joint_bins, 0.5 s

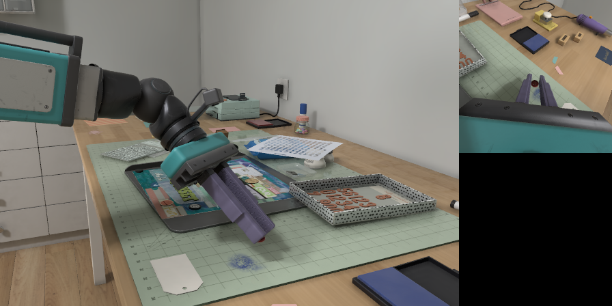R joints -58 78 15 -49 -65 -97, 522 417 56, 74 -11 -67, -15 -99 0, 20. Torso joints 574. Camera 698 -136 336, -37 89 -27, 93 38 0

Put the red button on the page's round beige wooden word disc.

125 131 133 128 130 123 32 128
